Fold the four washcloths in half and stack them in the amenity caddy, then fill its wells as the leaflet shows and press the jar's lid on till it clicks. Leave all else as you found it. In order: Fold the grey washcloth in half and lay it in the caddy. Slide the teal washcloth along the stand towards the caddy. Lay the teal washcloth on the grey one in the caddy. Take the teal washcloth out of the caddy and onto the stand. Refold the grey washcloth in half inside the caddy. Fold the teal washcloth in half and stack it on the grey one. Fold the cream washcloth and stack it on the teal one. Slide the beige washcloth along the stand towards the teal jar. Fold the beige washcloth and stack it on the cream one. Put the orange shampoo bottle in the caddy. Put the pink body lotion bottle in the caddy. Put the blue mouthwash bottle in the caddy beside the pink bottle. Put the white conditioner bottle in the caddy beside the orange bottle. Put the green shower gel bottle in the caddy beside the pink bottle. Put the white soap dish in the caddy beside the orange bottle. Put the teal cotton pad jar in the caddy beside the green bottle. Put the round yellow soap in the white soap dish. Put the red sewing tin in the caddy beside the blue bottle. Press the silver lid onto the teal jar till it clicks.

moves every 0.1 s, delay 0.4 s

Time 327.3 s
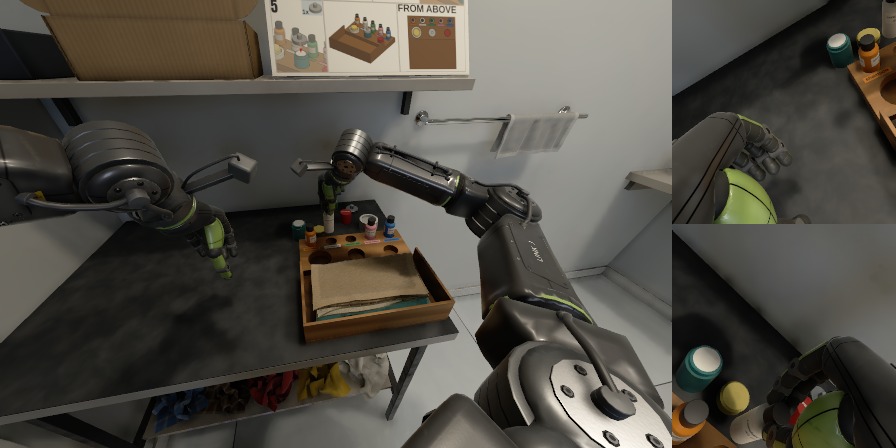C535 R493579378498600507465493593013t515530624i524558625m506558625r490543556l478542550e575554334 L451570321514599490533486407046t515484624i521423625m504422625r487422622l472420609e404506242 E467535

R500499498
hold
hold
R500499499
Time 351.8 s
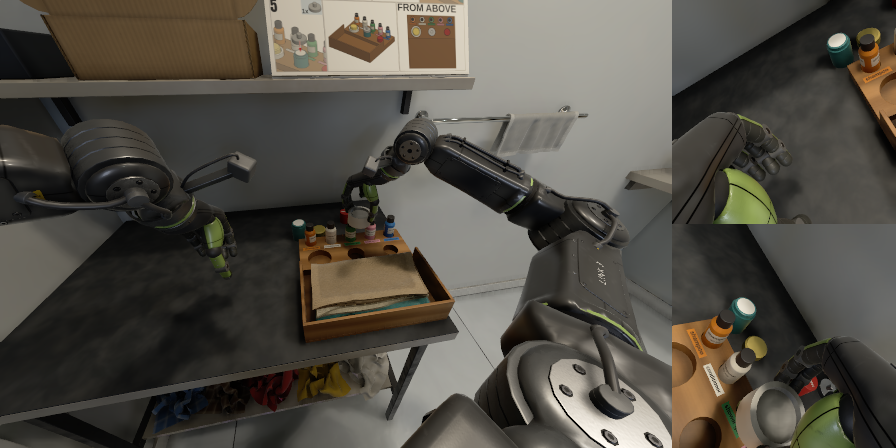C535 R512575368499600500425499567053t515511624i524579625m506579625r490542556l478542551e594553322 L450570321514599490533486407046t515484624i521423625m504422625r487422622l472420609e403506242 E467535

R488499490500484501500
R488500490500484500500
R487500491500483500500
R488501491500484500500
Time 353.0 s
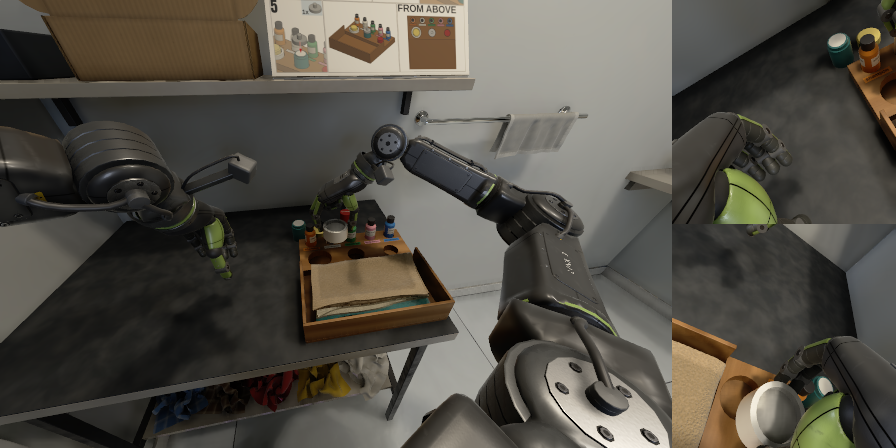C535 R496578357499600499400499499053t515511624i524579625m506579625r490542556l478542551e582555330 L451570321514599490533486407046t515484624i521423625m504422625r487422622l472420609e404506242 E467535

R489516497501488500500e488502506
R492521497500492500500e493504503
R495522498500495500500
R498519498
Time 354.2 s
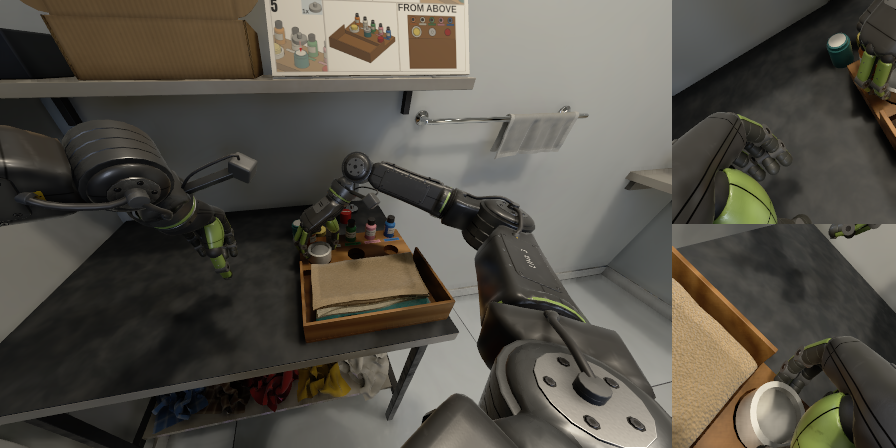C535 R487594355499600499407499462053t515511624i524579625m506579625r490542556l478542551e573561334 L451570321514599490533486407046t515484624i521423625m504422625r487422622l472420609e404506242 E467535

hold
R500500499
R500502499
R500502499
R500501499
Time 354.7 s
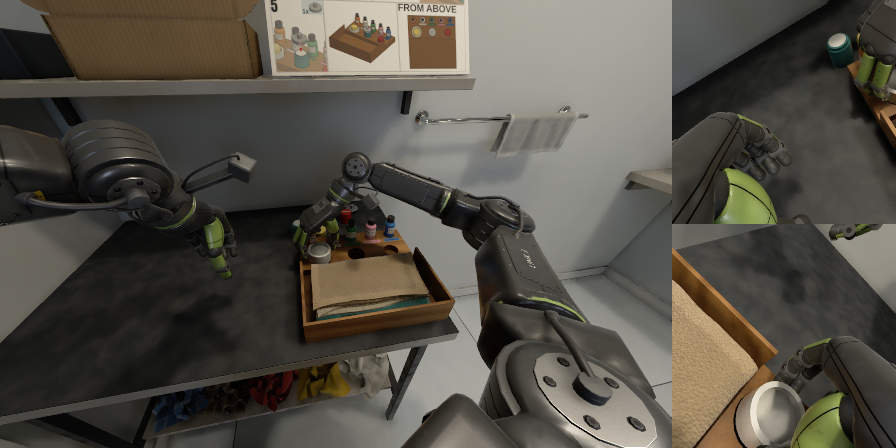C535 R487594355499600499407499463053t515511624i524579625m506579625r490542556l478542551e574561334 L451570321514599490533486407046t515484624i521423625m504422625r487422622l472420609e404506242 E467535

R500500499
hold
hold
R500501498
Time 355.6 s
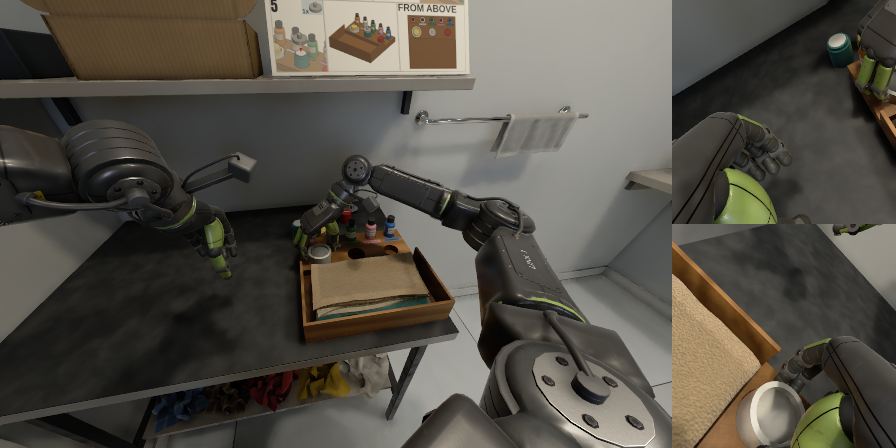C535 R487596355499600499407499463053t515511624i524579625m506579625r490542556l478542551e574562334 L451570321514599490533486407046t515484624i521423625m504422625r487422622l472420609e404506242 E467535

hold
hold
hold
hold
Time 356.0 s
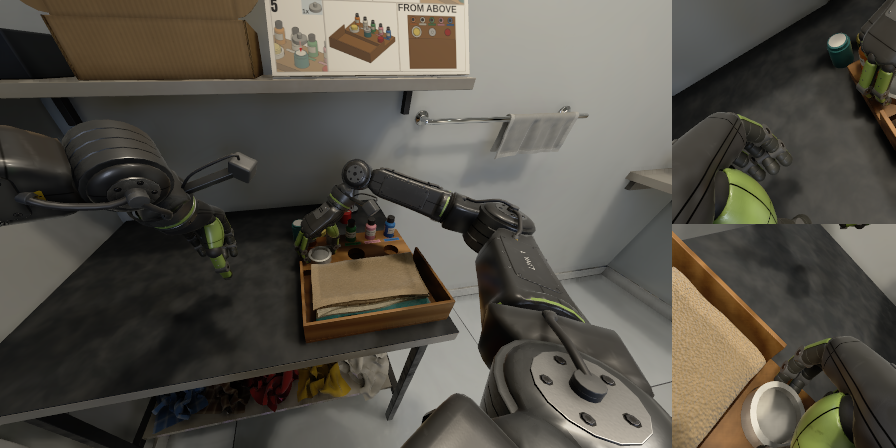C535 R487598355499600499407499463053t515511624i524579625m506579625r490542556l478542551e574562334 L451570321514599490533486407046t515484624i521423625m504422625r487422622l472420609e404506242 E467535

hold
R500499499
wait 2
R500500499t500511499i499494500m500495499
Rt500499500i500499500m500499500
Rt500498500i500502500m500502500
Rt500496500i500504500m500504500
Rt500494500i500508500m500509500r500499502l500499501
Ri500506500m500509500r500497503l501498505
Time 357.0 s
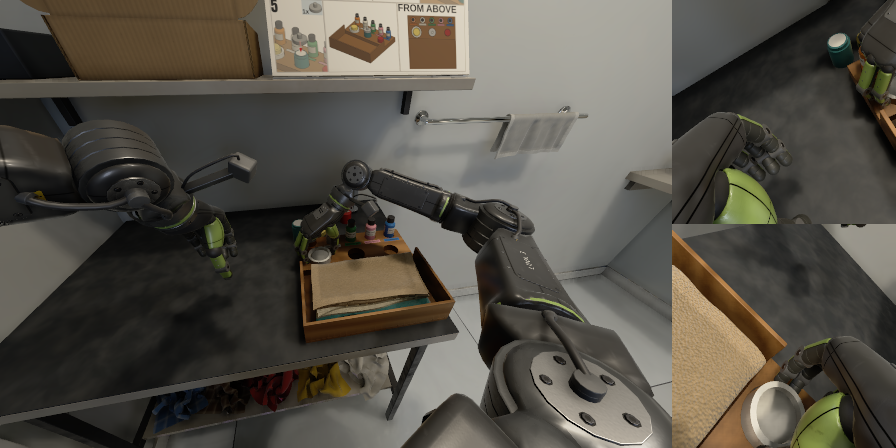C535 R487598355499600499407499463054t515511624i524580626m506579625r490542556l478542551e574562334 L451570321514599490533486407046t515484624i521423625m504422625r487422622l472420609e404506242 E467535

Rm500507500r500499506l500499504
Rm500505500r500499504l501498504
Rr500500503l500499504
Rm500501500r500500502l501499504
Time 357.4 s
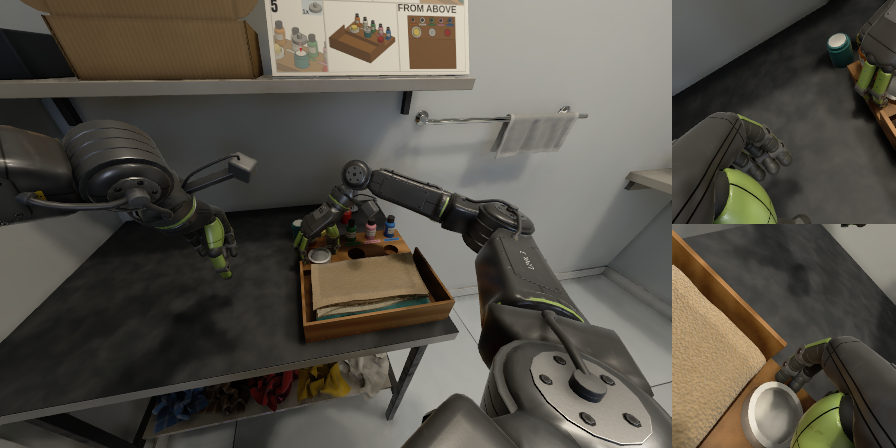C535 R487598355499600499407499463066t515506624i524586626m506586625r490541558l478541552e574562334 L451570321514599490533486407046t515484624i521423625m504422625r487422622l472420609e404506242 E467535

R500495498t500503500i500499500m500499500r500500504
R500487498t500510500i499496500m500495500r500501502l500501500
R499476499t500516500i499493500m500492500r499501498l500501498
R499468499t500499500i500501500m500498500r500500501l500500501
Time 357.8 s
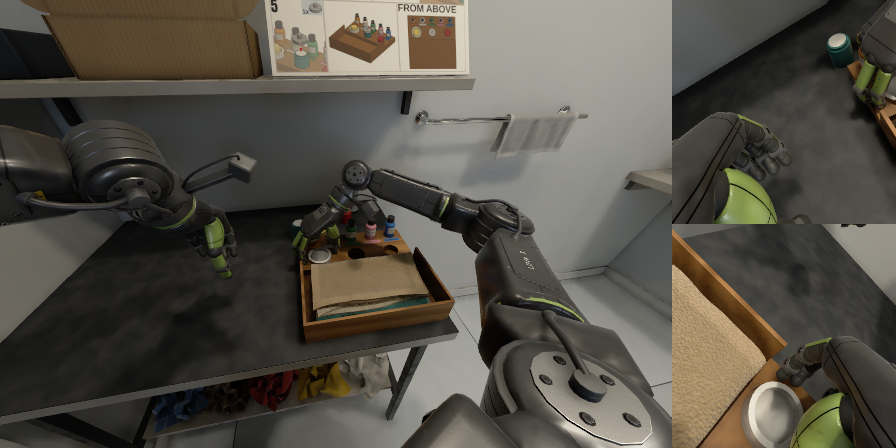C535 R487598355499600499407499463070t515504624i524587626m506590625r490540562l479539558e574562334 L451570321514599490533486407046t515484624i521423625m504422625r487422622l472420609e404506242 E467535

R499467499r500500502
R499471498m500503500r500500502l500500502
R500479498r500500501l500500501
R500490499
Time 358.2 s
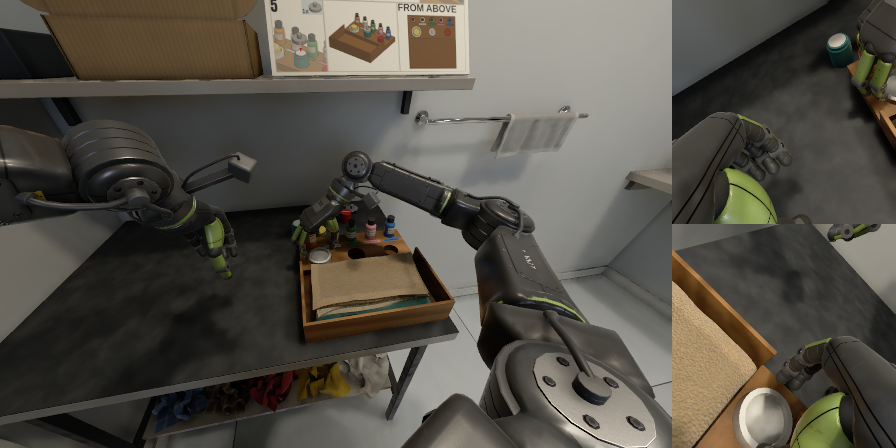C535 R487590355499600499407499463053t515515625i523582626m506584625r490541563l479540557e573560335 L451570321514599490533486407046t515484624i521423625m504422625r487422622l472420609e404506242 E467535

hold
hold
R496498505t500502500m500499500
R491497511500501499500t500501500m500499500e488495505
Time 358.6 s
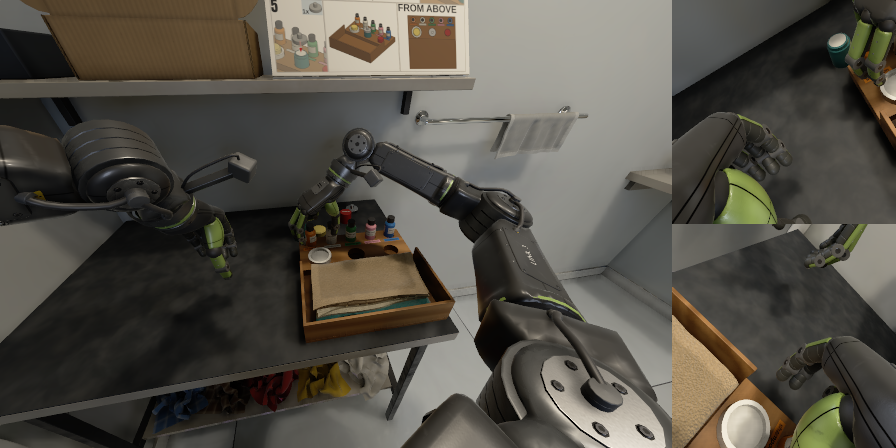C535 R487581355499600499407499463066t515506624i524587626m506587625r490540566l478539560e571557335 L451570321514599490533486407046t515484624i521423625m504422625r487422622l472420609e404506242 E467535

R487496518500502499500t500506500i500498500m500497500l500500499
R484496523500502500500t500503500i500497500m500497500l501500500
R483497525500502500500t500506500l501500499
R484498525501503500500t499500500i500498500l501500500
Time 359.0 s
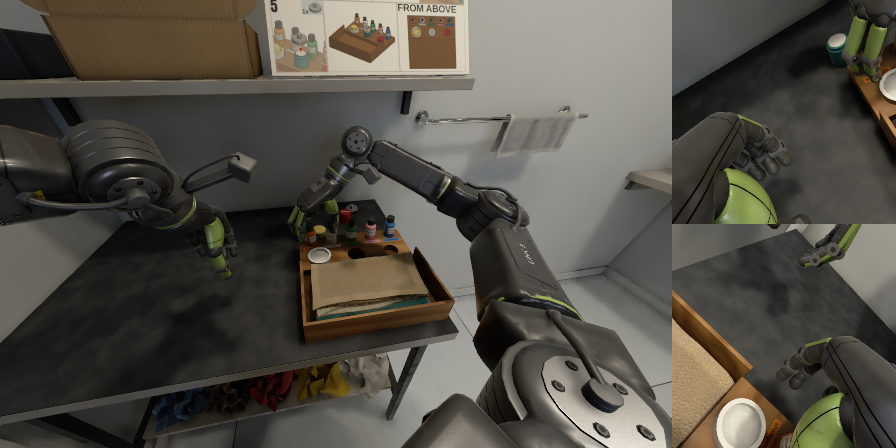C535 R485581358499600499407499463064t515507624i524587626m506587625r490540566l478539560e568556336 L451570321514599490533486407046t515484624i521423625m504422625r487422622l472420609e404506242 E467535

R484500526501504499500t500499500
R484501527501504499500t500498500
R485503526501504500500
R487505523501504500500
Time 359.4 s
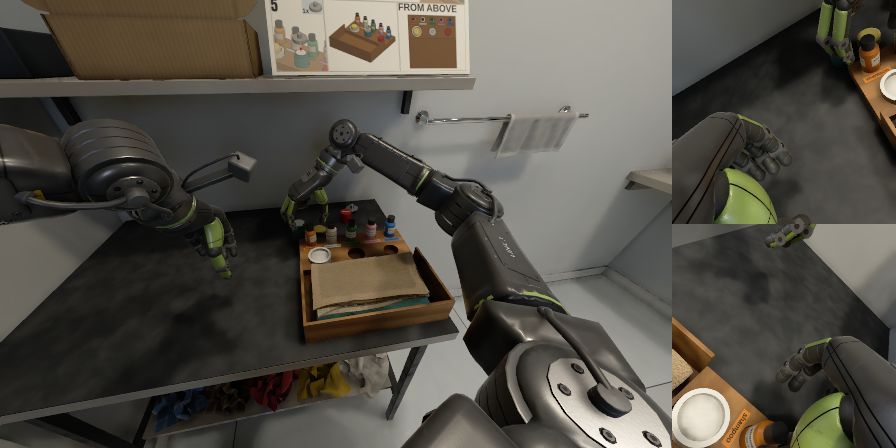C535 R479580368500600499406499466057t515512624i524584626m506584625r490540566l479539559e558555339 L451570321514599490533486407046t515484624i521423625m504422625r487422622l472420609e404506242 E467535

R490510518
R494514512
R497515507
R499512503
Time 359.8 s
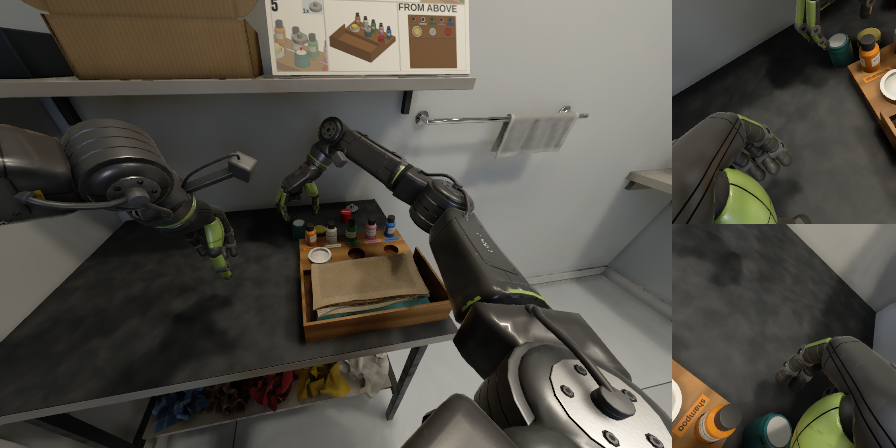C535 R472581380500600499404500472058t515510624i524584626m506584625r490540566l479539559e545553341 L451570321514599490533486407046t515484624i521423625m504422625r487422622l472420609e404506242 E467535

R500507500
hold
R500498499
hold
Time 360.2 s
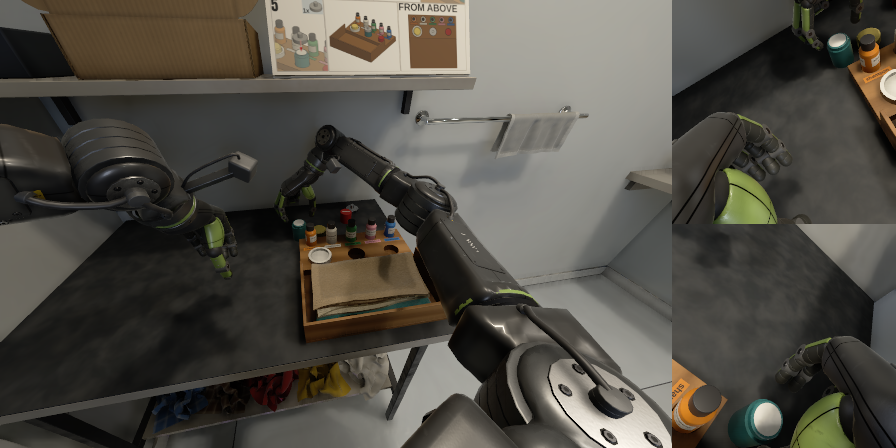C535 R470588384500600499404500473058t515510624i524584626m506584625r490540566l479539559e541555341 L451570321514599490533486407046t515484624i521423625m504422625r487422622l472420609e404506242 E467535

hold
R499501499
R498504500500501500500
R498507500499501500500e498500500
R499508500
R499508500
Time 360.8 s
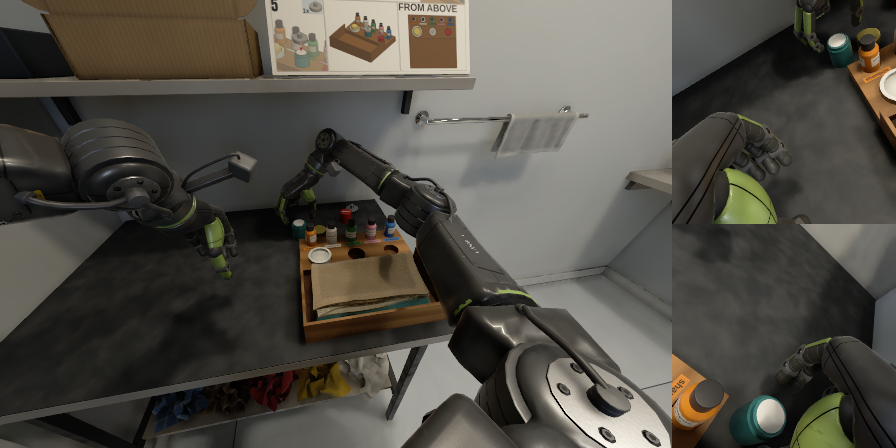C535 R470588385500600499404500473058t515510624i524584626m506584625r490540566l479539559e541556341 L451570321514599490533486407046t515484624i521423625m504422625r487422622l472420609e404506242 E467535

R499509499
R500509498
R500509498
R500507499
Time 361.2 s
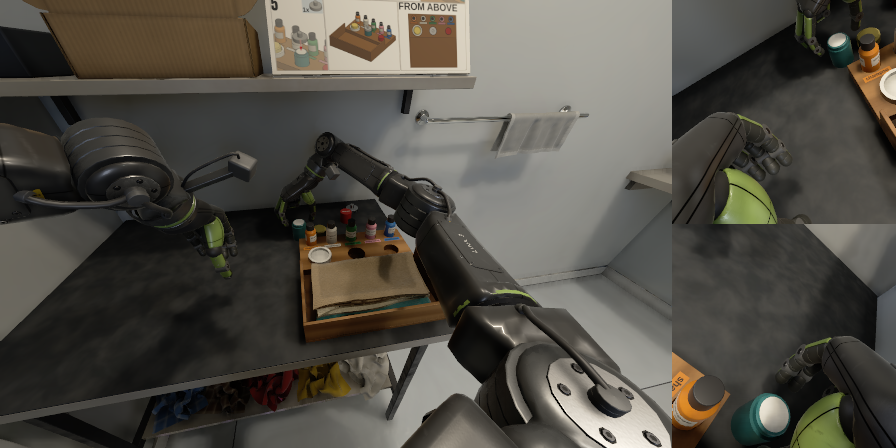C535 R470592385500600498404500473058t515510624i524584626m506584625r490540566l479539559e540556341 L451570321514599490533486407046t515484624i521423625m504422625r487422622l472420609e404506242 E467535

R500504499
hold
hold
hold
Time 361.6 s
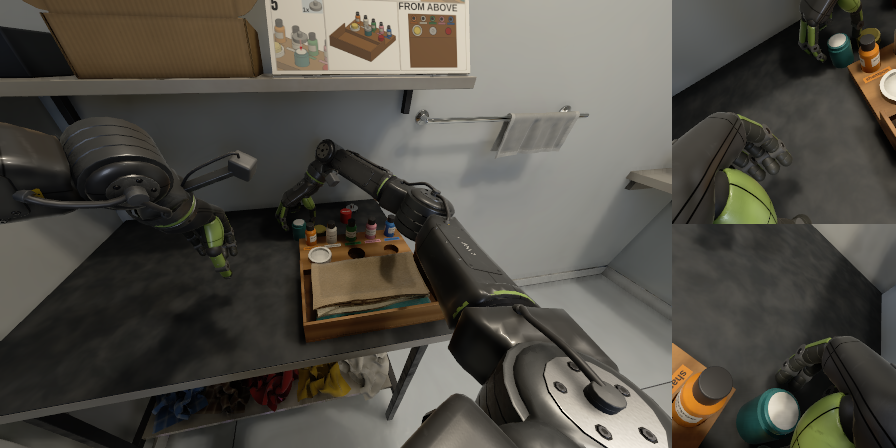C535 R470596385500600498404499473058t515510624i524584626m506584625r490540566l479539559e541559341 L451570321514599490533486407046t515484624i521423625m504422625r487422622l472420609e404506242 E467535

Rt500505500i500495500m500495500
hold
Ri500495500m500495500
Rt500504500i500495500m500495500
Rt500504500i500495500m500495500
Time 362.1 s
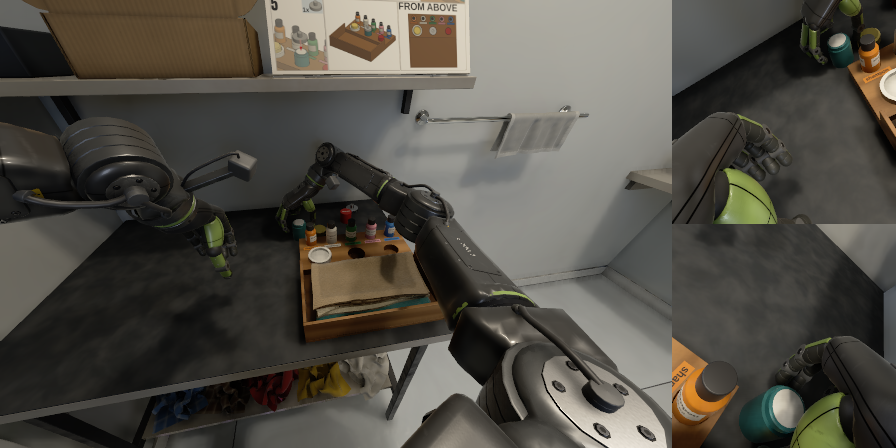C535 R470597385500600498404499473057t515511624i524583626m506583625r490540566l479539559e541559341 L451570321514599490533486407046t515484624i521423625m504422625r487422622l472420609e404506242 E467535

Rt500504500i500495500m500495500
Rt500504500i500494500m500495500
Rt500504500i500499500m500495500
Rt500499500m500495500
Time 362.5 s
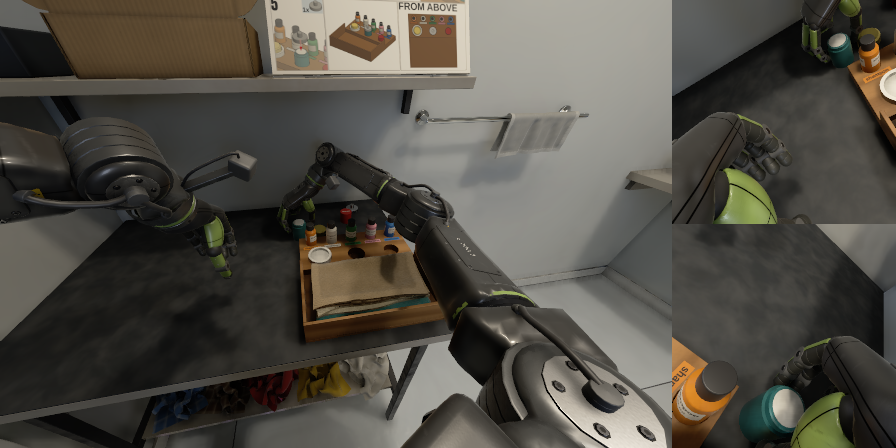C535 R470597385500600498404499473044t515516624i524576626m506576625r490540566l479539559e541559341 L451570321514599490533486407046t515484624i521423625m504422625r487422622l472420609e404506242 E467535

Rt500504499i500497499m500498499
Rt500511498i499493499m500496498r500500498l500500498
Rt501514498i499492499m500496498r500500497
Rl500500497
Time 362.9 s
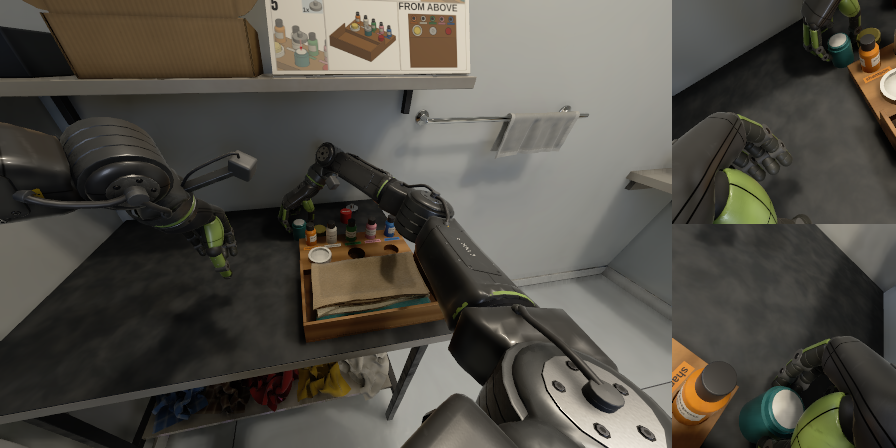C535 R470597385500600498404499473040t515518625i524574626m506572626r490540566l479539559e541559341 L451570321514599490533486407046t515484624i521423625m504422625r487422622l472420609e404506242 E467535

Rt501513498m500494499r500500497
Rt501513498r500500497l501501497
Rt501514497i499492498m500494498
Rr500500497l501501498
Rm500494498l500500498
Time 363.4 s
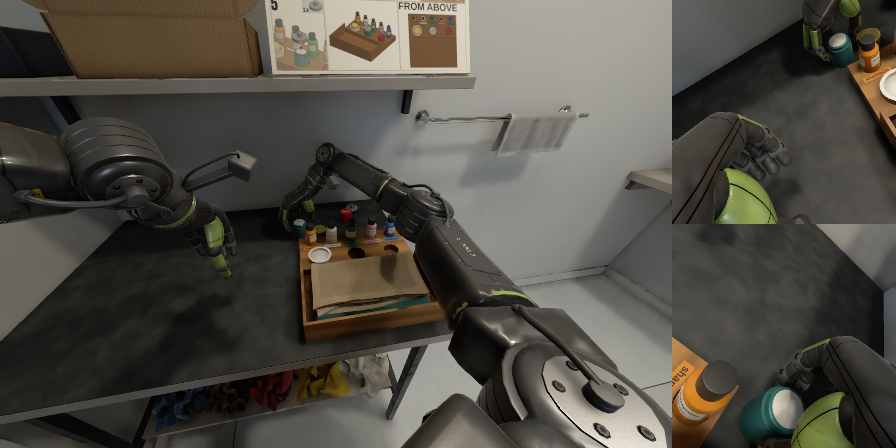C535 R470597385500600498404499473038t515519624i524572626m506572625r490540563l479539557e541559341 L451570321514599490533486407046t515484624i521423625m504422625r487422622l472420609e404506242 E467535

Rt501515497r500501497l500500498
R499494499l500500498
R499487499t501516497r499501498
R497478496i499491498m500493498r499501499l500501499
R494472492r499501499
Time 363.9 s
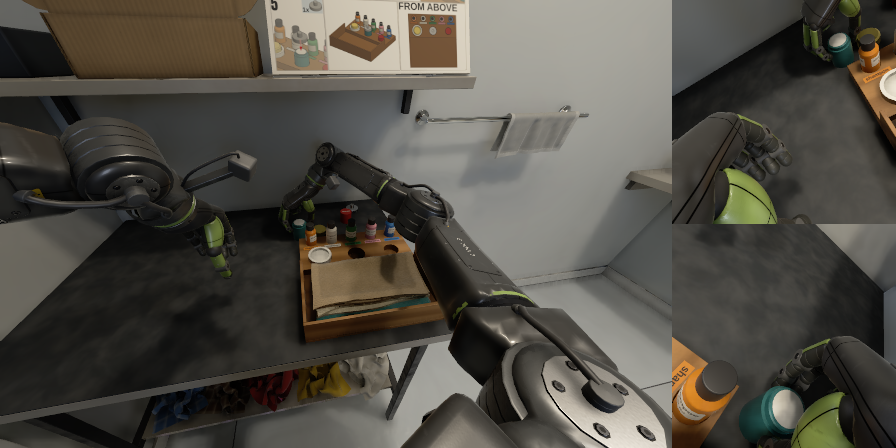C535 R470597385500600498404499473037t515519624i524572625m506571625r491540559l479540553e541559341 L451570321514599490533486407046t515484624i521423625m504422625r487422622l472420609e404506242 E467535

R491471486t501518496
R490475481500500501500r500501499l500501499
R493481475r500502499
R497484469501500501500t502518497m500492498e522496499
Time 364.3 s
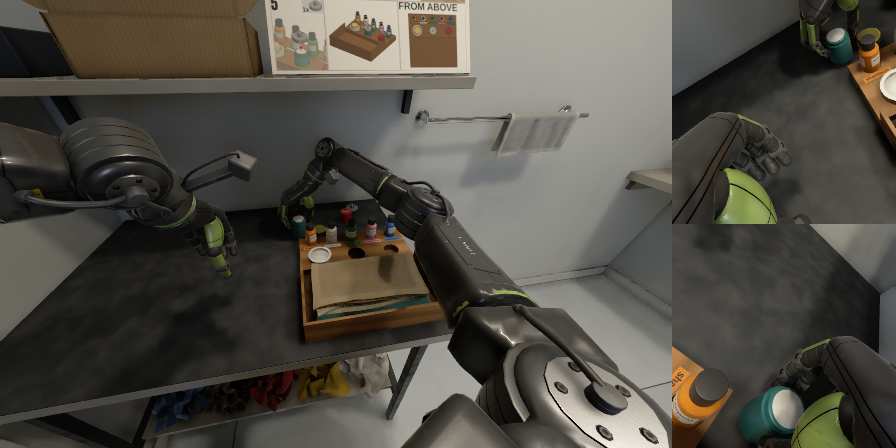C535 R469591384500600498404499473037t515519624i524572625m506571625r490541557l479541552e540556341 L451570320514599490533486407046t515484624i521423625m504422625r487422622l472420609e404506242 E467535

R503488467
R509492468
R514495470
R518496471500499500500
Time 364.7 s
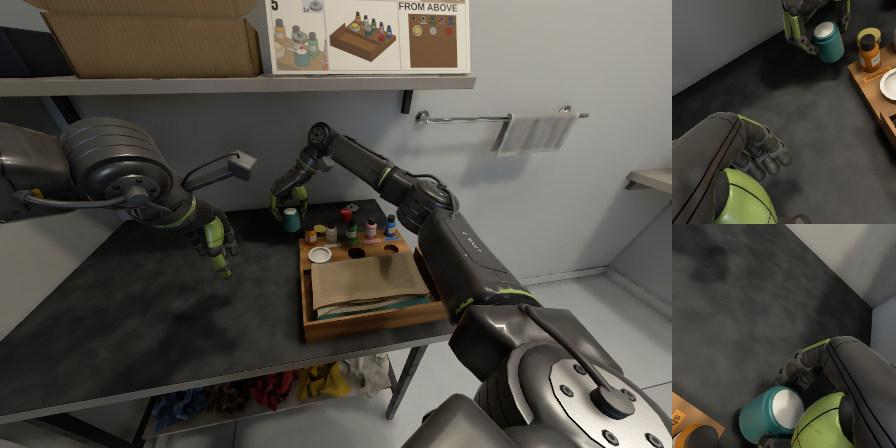C535 R466582376499600499404499473037t515520624i524572625m506571625r490543556l478542551e546553341 L451570321514599490533486407046t515484624i521423625m504422625r487422622l472420609e404506242 E467535

R521497474
R522498479499498500500
R524498486
R529499494
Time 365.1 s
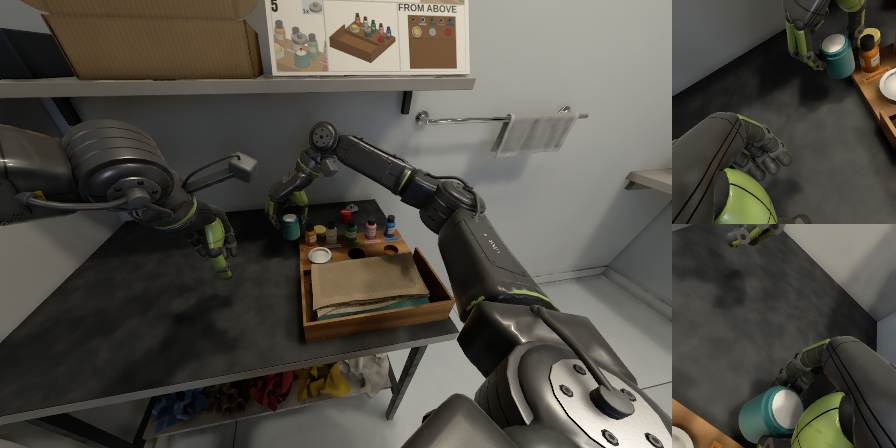C535 R470580363499600500404499473037t515520624i524572625m506571625r490543556l478542551e558555339 L451570321514599490533486407046t515484624i521423625m504422625r487422622l472420609e404506242 E467535

R533500500500499500500
R535501502
R535501503500498500500e526499488
R534503504e524497488
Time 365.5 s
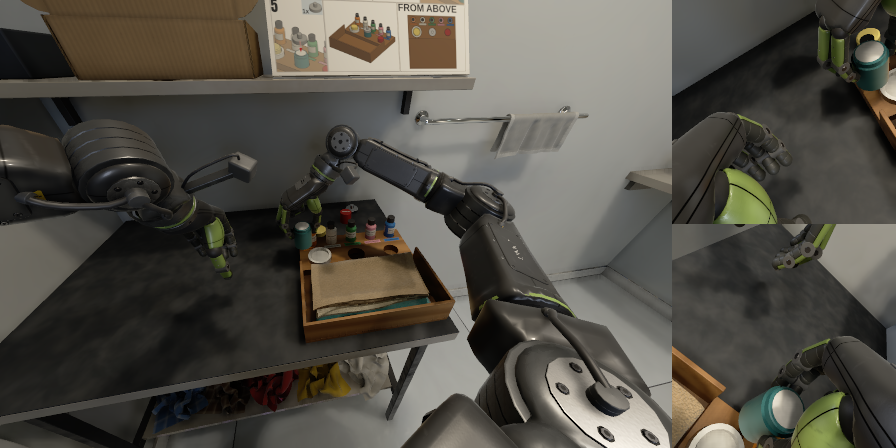C535 R481580355499600500404499471037t515520625i524572625m506571625r490543556l478542551e569556336 L451570321514599490533486407046t515484624i521423625m504422625r487422622l472420609e404506242 E467535

R533505504
R531507504500499500500
R526510504
R520513503
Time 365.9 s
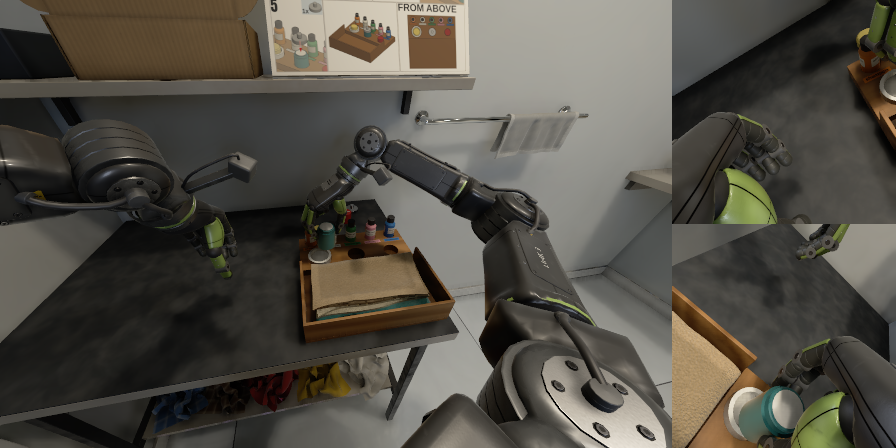C535 R496581357498600500405498470037t515520625i524572625m506571625r490543556l478542551e580556331 L451570321514599490533486407046t515484624i521423625m504422625r487422622l472420609e404506242 E467535

R514513502500500499500
R508511500
R504508499
hold
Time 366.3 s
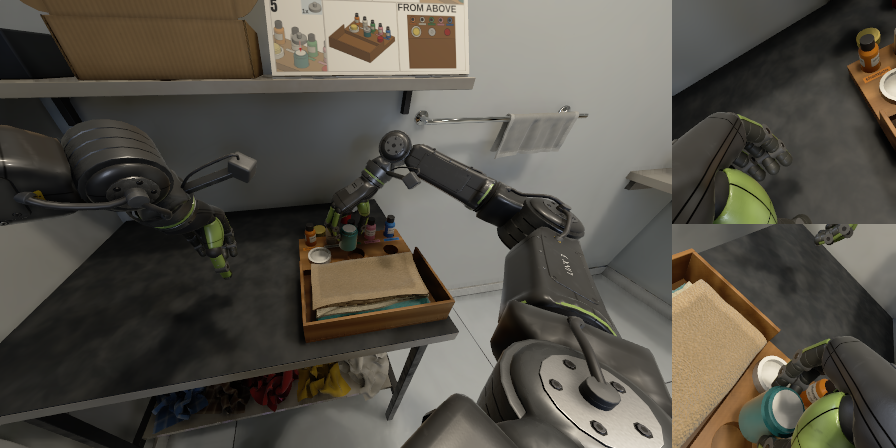C535 R508585359498600500405498469037t515520625i524572625m506571625r490543556l478542551e588557326 L450570321514599490533486407046t515484624i521423625m504422625r487422622l472420609e403506242 E467535

R500499499
hold
hold
R500500498
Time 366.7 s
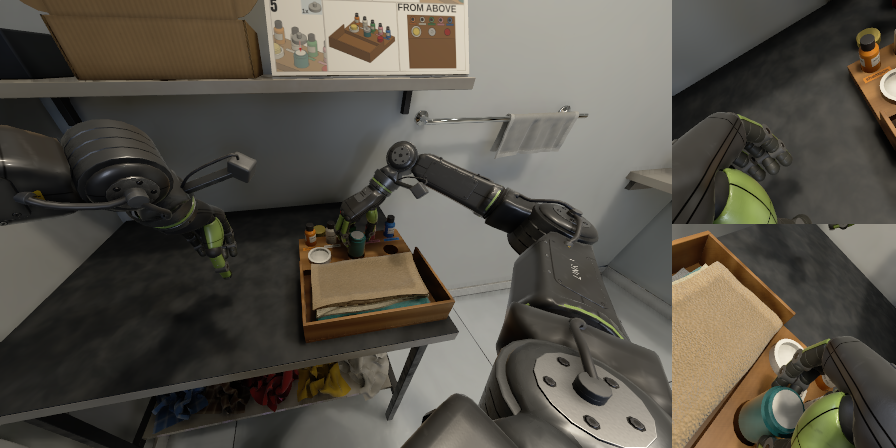C535 R511590360499600500405499469037t515520625i524572625m506571625r490543556l478542551e590558325 L450570321514599490533486407046t515484624i521423625m504422625r487422622l472420609e403506242 E467535

R500501498
hold
R499500499
R499501499
R500503498
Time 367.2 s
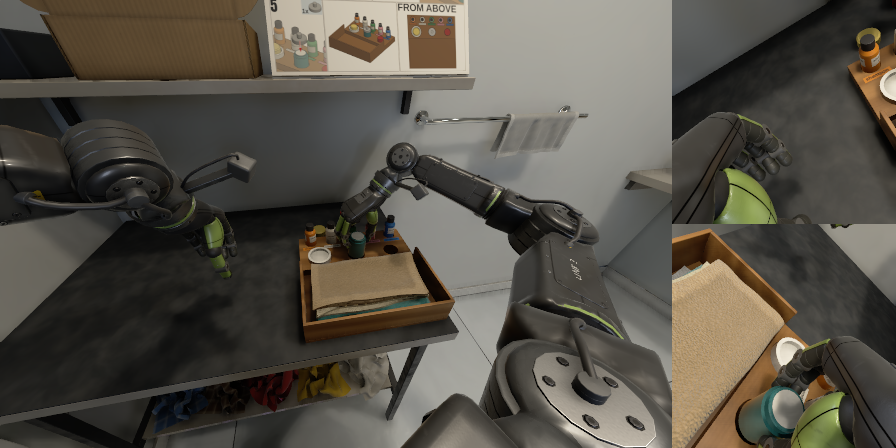C535 R511590360499600500405499469037t515520625i524572625m506571625r490543556l478542551e590558325 L450570321514599490533486407046t515484624i521423625m504422625r487422622l472420609e403506242 E467535

R500503498
R500501499
hold
R500499499
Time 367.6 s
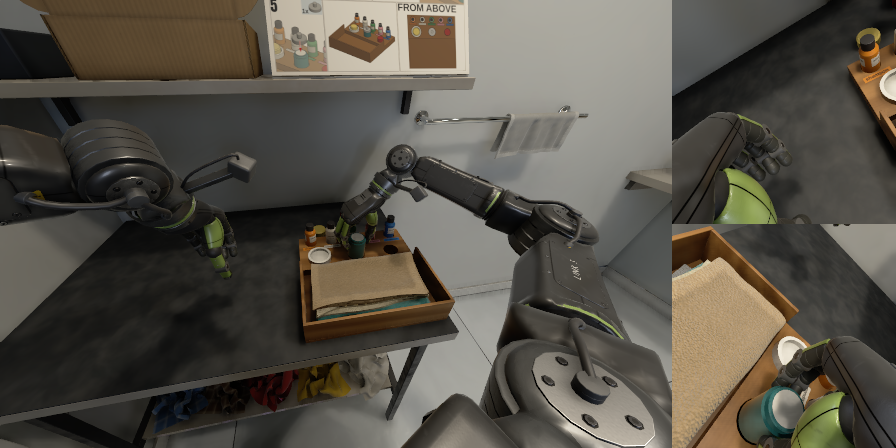C535 R511592360499600500405499469037t515520625i524572625m506571625r490543556l478542551e590558325 L450570321514599490533486407046t515484624i521423625m504422625r487422622l472420609e404506242 E467535

hold
hold
R500501499
R500503499
R500504499
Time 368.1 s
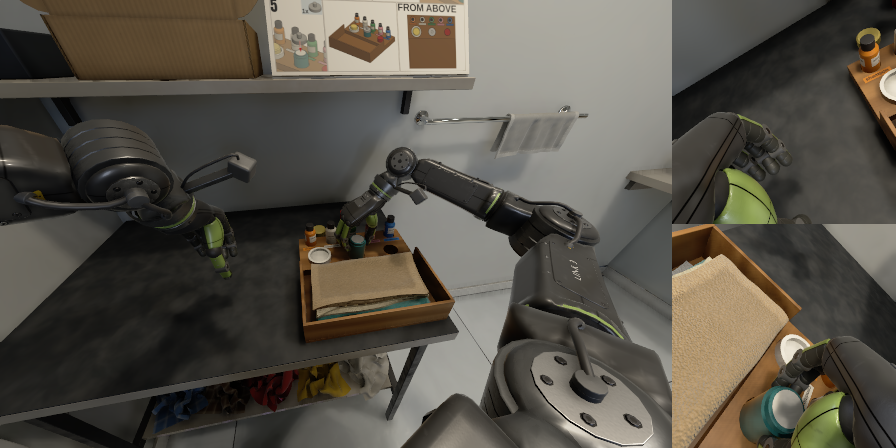C535 R511593360499600500405499469037t515520625i524572625m506571625r490543556l478542551e590558325 L450570321514599490533486407046t515484624i521423625m504422625r487422622l472420609e403506242 E467535

R499504498
R499503498
R500502499
hold
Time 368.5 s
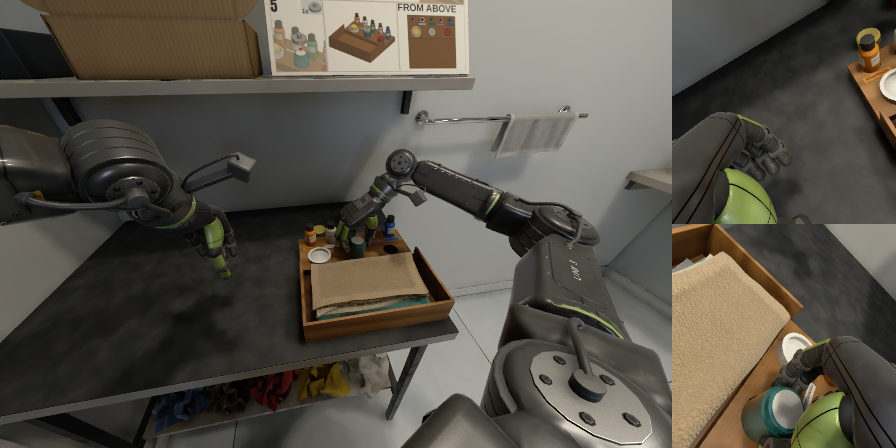C535 R511594360499600500405499469037t515520625i524572625m506571625r490543556l478542551e590559325 L450570321514599490533486407046t515484624i521423625m504422625r487422622l472420609e403506242 E467535

hold
hold
Rt501509499i499495500m500496499
Rt500501500i500499500m500499500
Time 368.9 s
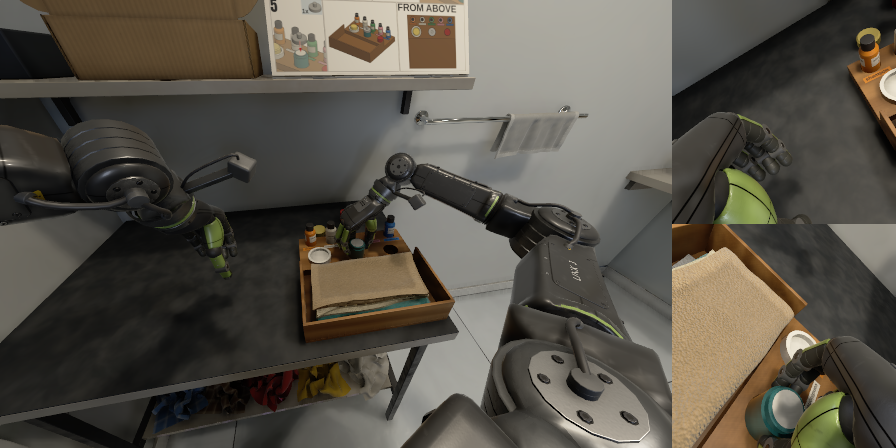C535 R511596360499600500405499469037t515520625i524572625m506571625r490543556l478542551e590559324 L450570321514599490533486407046t515484624i521423625m504422625r487422622l472420609e403506242 E467535

Rt500498500i500502500m500502500
Rt500496500i500504500m500504500
Rt500491500i500510500m500511500r500499502l500499501
Rt500492500m500510500r500496504l500498505
Rt500496500i500506500m500507500r500499505l500499504
